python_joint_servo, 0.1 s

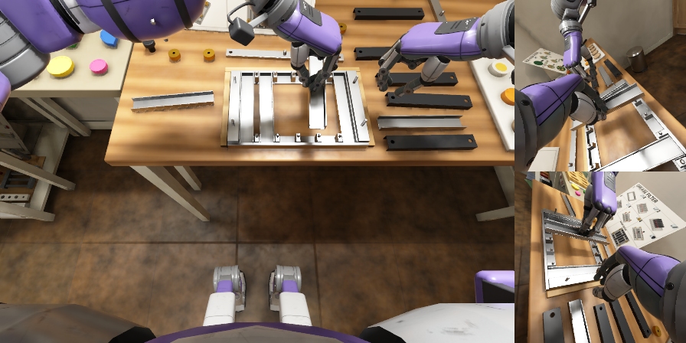R joints 130 80 -120 118 96 -39 -16, 436 -255 87, 2 1 -100, 66 75 2, 12, tips 15 34 124, 24 60 125, 6 60 125, -10 40 65. L joints 98 23 -81 97 91 -54 -22, 443 -98 93, -1 -9 -100, 0 100 -9, 0, tips 14 -42 124, 24 -52 125, 5 -53 125, -10 -43 56. Torso joints 455. Base. Head 0 69. Camera 132 0 435, 36 0 -93, 0 -100 0
right.servo_j([2.261, 1.394, -2.096, 2.065, 1.668, -0.684, -0.284])
right.gripper.move(0.012)
right.move_thumb(0.015, 0.034, 0.124)
right.move_index(0.024, 0.060, 0.125)
right.move_middle(0.006, 0.060, 0.125)
right.move_ring(-0.010, 0.040, 0.065)
left.servo_j([1.703, 0.406, -1.422, 1.697, 1.585, -0.946, -0.382])
left.gripper.move(0.000)
left.move_thumb(0.014, -0.042, 0.124)
left.move_index(0.024, -0.052, 0.125)
left.move_middle(0.005, -0.053, 0.125)
left.move_ring(-0.010, -0.043, 0.056)
torso.move(0.455)
base.move(0.000, 0.000, 0.000)
head.move(-0.001, 1.200)

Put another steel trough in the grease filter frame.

right.servo_j([2.270, 1.495, -2.088, 2.131, 1.411, -0.716, 0.088])
right.gripper.move(0.011)
right.move_thumb(0.015, 0.033, 0.124)
right.move_ring(-0.010, 0.041, 0.065)
left.servo_j([1.691, 0.354, -1.430, 1.649, 1.563, -0.931, -0.380])
left.move_thumb(0.020, -0.079, 0.103)
left.move_index(0.018, -0.031, 0.113)
left.move_middle(0.005, -0.035, 0.114)
